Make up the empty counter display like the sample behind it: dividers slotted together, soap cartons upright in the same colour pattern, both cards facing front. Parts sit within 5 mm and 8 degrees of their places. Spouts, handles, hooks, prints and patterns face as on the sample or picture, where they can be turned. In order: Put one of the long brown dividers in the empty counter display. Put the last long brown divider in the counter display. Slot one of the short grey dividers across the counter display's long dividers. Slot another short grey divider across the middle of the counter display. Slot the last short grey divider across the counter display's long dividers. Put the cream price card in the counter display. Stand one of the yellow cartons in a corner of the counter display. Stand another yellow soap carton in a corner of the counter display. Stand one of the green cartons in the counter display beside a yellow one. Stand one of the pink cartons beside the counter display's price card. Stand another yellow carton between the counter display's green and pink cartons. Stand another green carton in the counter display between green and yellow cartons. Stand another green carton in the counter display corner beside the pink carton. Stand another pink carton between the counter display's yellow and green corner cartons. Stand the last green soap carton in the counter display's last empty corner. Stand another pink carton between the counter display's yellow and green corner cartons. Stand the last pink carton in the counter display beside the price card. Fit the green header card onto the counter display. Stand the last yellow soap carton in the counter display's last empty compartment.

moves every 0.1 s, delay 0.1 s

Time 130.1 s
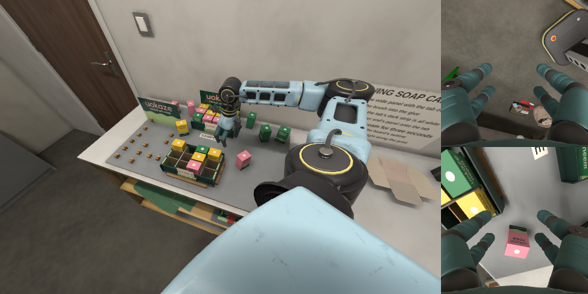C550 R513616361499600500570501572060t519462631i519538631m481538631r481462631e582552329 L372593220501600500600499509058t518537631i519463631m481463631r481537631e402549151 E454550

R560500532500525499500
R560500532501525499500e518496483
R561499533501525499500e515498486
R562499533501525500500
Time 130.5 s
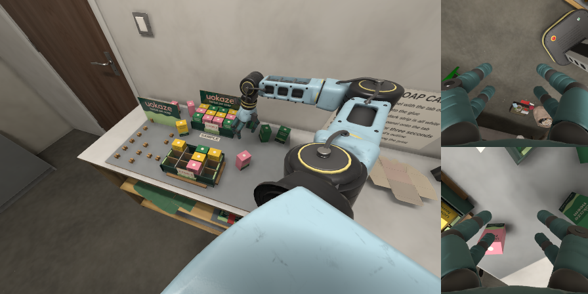C550 R532616372499600499587501549060t519462631i519538631m481538631r481462631e590549323 L372592220501600500600499509058t518537631i519463631m481463631r481537631e402549151 E454550

R563499533500525500500
R562501532500523500500
R553505528500520499500
R541510522501515499500
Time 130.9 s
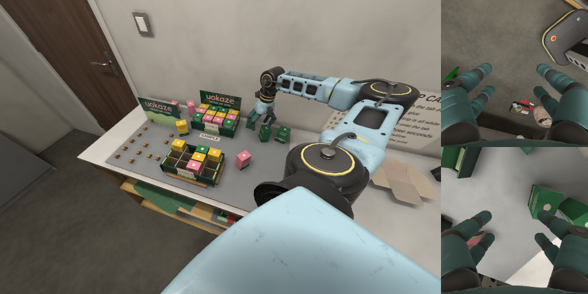C550 R552616383499600499597501523060t519462631i519538631m481538631r481462631e593548319 L372592220501600500600499509058t518537631i519463631m481463631r481537631e402549151 E454550

R525509513501509499500
hold
R504502501
hold
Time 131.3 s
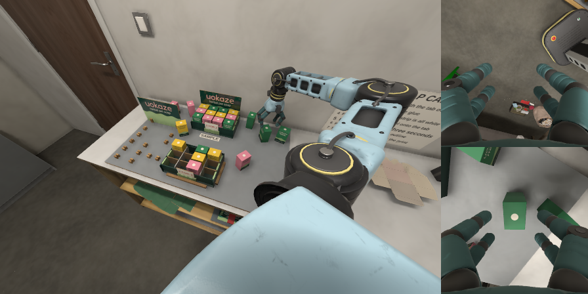C550 R563619389499600499599501510060t519462631i519538631m481538631r481462631e592548320 L372592220501600500600499509058t518537631i519463631m481463631r481537631e402549151 E454550

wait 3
R500499499
R499499499
hold
hold
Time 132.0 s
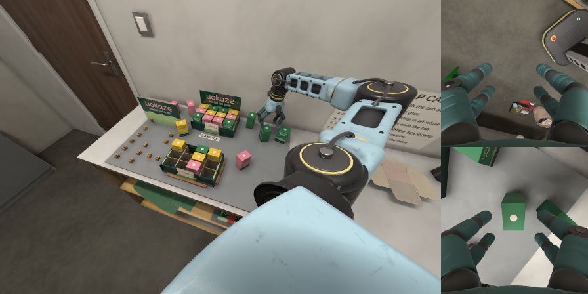C550 R563619389500600500599500510060t519462631i519538631m481538631r481462631e592548320 L372592220501600500600499509058t518537631i519463631m481463631r481537631e402549151 E454550

hold
hold
R500508498500501500500t500505500i500495500m500495500r500505500
R500517498
R500524498t500505500i500495500m500495500r500505500
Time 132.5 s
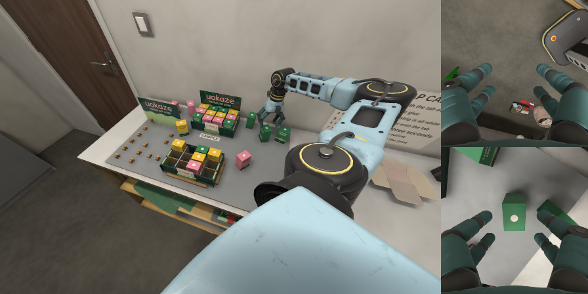C550 R563621389500600500600500510056t519464631i519536631m481536631r481464631e592549320 L372592220501600500600499509058t518537631i519463631m481463631r481537631e402549151 E454550

R500524499t500505500i500495500m500495500r500505500
R500520499t500505500i500495500m500495500r500505500
R501514499501500500500t500505500i500495500m500495500r500505500
R501508499t500505500i500495500m500495500r500505500
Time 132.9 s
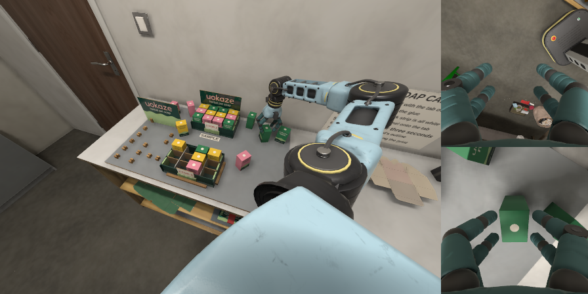C550 R562628389500600500600500509044t519470631i519531631m481531631r481469631e591549321 L372592220501600500600499509058t518537631i519463631m481463631r481537631e402549151 E454550

Rt500505500i500495500m500495500r500505500
Rt500504500i500495500m500495500r500505500
Rt500499500i500495500m500495500r500506500
R500499499t500501499i500497499m500498499r500503499
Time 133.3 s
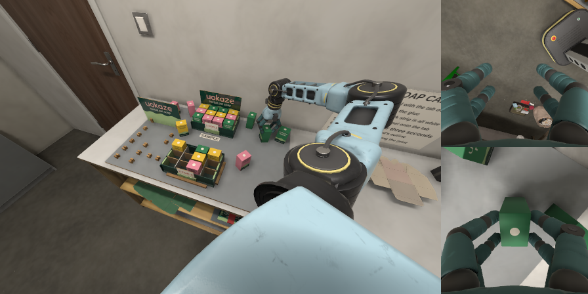C550 R563630389500600500600500509037t519474631i519527631m481527631r481474631e591550322 L372593220501600500600499509058t518537631i519463631m481463631r481537631e402549151 E454550

R500496499t500506499i500491498m500491498r500509498
R500486499t500511498i500485496m500485496r500515496
R499473499500498500500t500511497i500483495m500483495r500517495
R495456497500494500500i500483495
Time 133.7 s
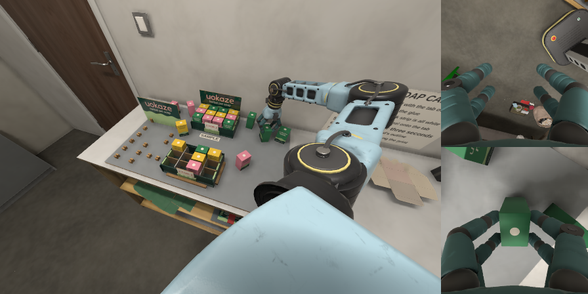C550 R563628389500600500600500509034t519476631i519526631m481525631r481475631e591549321 L372592220501600500600499509058t518537631i519463631m481463631r481537631e402549150 E454550

R489443495500489500500e507498493
R476440491500484500500
R463445487500481500500
R450459482500479500500
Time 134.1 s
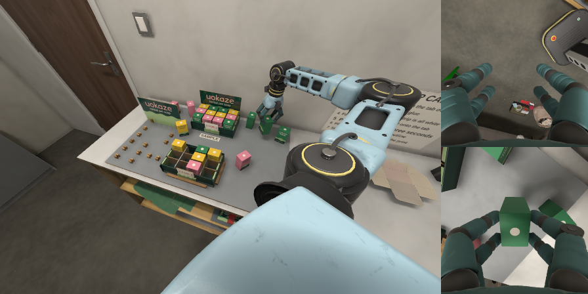C550 R558611387500600501598500521034t519476630i519526631m481525631r481475631e593548319 L372592220500600500600500509058t518537631i519463631m481463631r481537631e402549151 E454550

R440473479499478500500
R434485477499477500500
R431493476499477500500
R431497476500477501500
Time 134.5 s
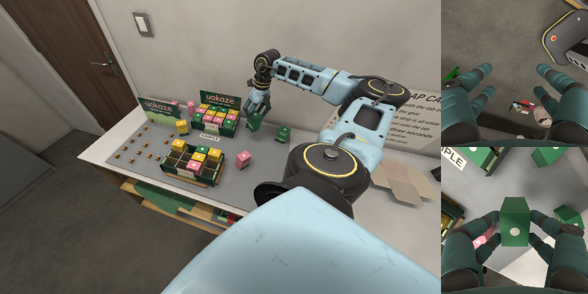C550 R539603381500600500590500545034t519476630i519526631m481525631r481475631e590549322 L372593220501600500600499509058t518537631i519463631m481463631r481537631e402549151 E454550

R431499475500477501500
R431499475500476501500
R431499475500476500500
R431499476499476500500
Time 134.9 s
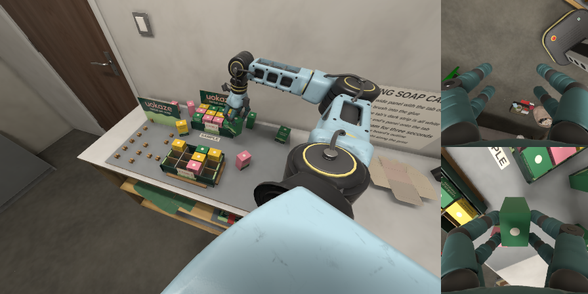C550 R517603374500600500575500566034t519476630i519526631m481525631r481475631e582551330 L372593220500600500600500509058t518537631i519463631m481463631r481537631e402549151 E454550

R431498476499477501500
R431499476500478501500e450505523
R431499476500478501500e447502520
R432498476500479501500e444501517
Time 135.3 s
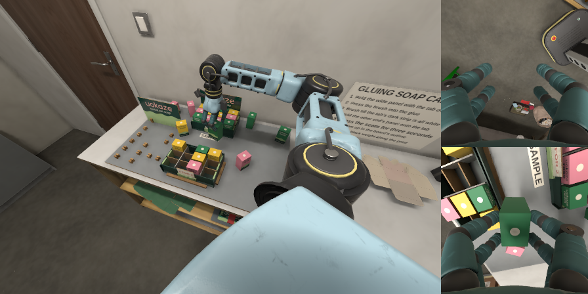C550 R494603366500600500555500583034t519476630i519526631m481525631r481475631e568554338 L372593220500600500600500509058t518537631i519463631m481463631r481537631e402549150 E454550

R434499477500480501500
R444504480500484501500
R456509484500487501500
R474509490
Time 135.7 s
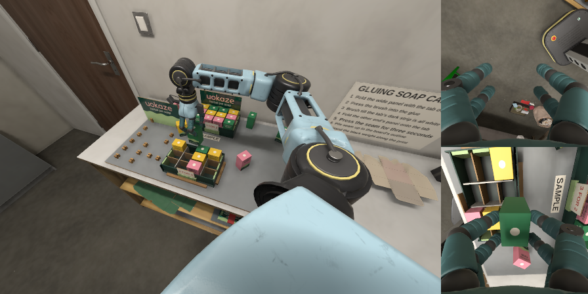C550 R474603360500600499536500593034t519476630i519526631m481525631r481475631e550554343 L372592220501600500600499509058t518537631i519463631m481463631r481537631e402549150 E454550

hold
hold
hold
R501499499
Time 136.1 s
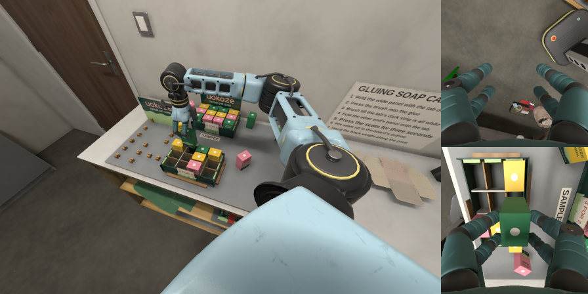C550 R469605358500600499532501595034t519476630i519526631m481525631r481475631e544555343 L372592220501600500600499509058t518537631i519463631m481463631r481537631e402549150 E454550

hold
R500502499500499500500
R500506500499498500500
R500512501497498499500
R500518503494499498500
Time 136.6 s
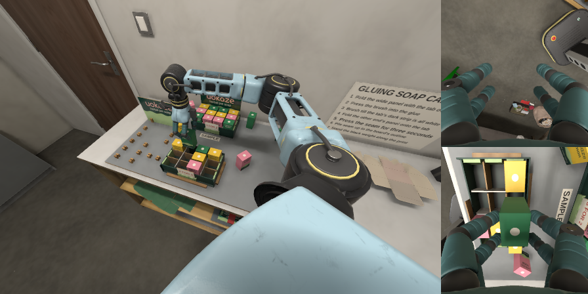C550 R469607358500600499531501595034t519476630i519526631m481525631r481475631e544556343 L372592220501600500600499509058t518537631i519463631m481463631r481537631e402549150 E454550

R499520505492499497500
R499520506491500496500
R499516505492500497500
R500512502495500498500
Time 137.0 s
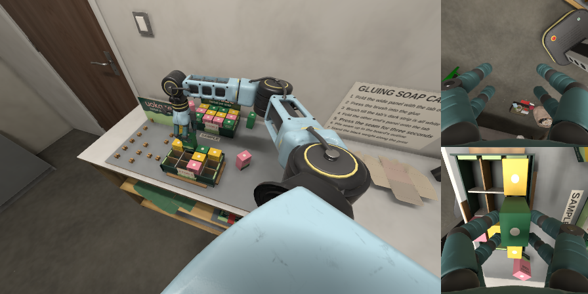C550 R468613359504599490530509595034t519476630i519526631m481525631r481475631e540558343 L372592220501600500600499509058t518537631i519463631m481463631r481537631e402549150 E454550

R500507502
R500504503
R500503503502500501500
R501506499505500502500
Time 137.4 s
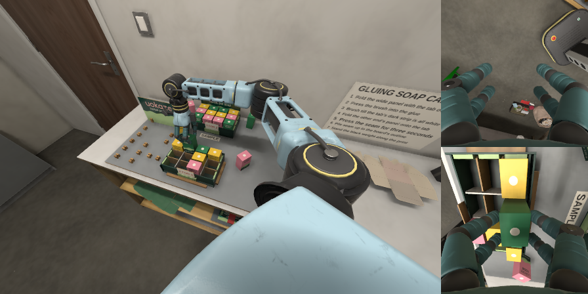C550 R468616360505599487530511595034t519476630i519526631m481525631r481475631e538559343 L372592220501600500600499509058t518537631i519463631m481463631r481537631e402549150 E454550

R503510494508500503500
R504514491510500504500
R505517491509500504500
R504518492507500503500
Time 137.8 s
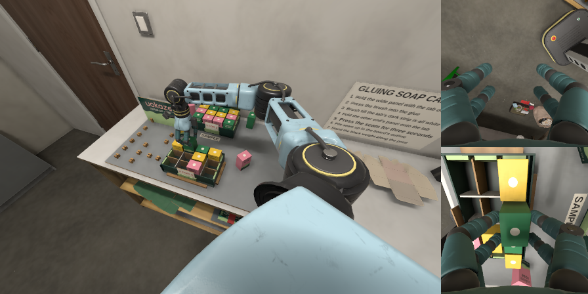C550 R468620359502600495530504595034t519476630i519526631m481525631r481475631e541560343 L372592220501600500600499509058t518537631i519463631m481463631r481537631e402549150 E454550

R503518495505500502500
R502517497
R502515499
R501511499
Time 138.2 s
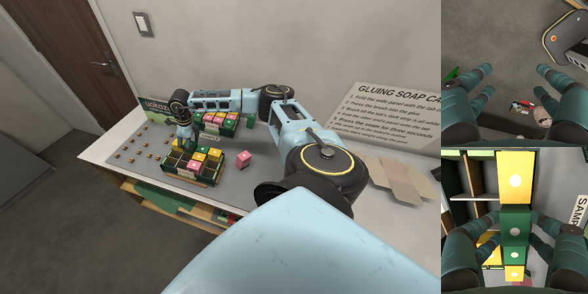C550 R469626358500600501530499595034t519476630i519526631m481525631r481475631e544562342 L372592220501600500600499509058t518537631i519463631m481463631r481537631e402549150 E454550

R501507499
hold
hold
hold
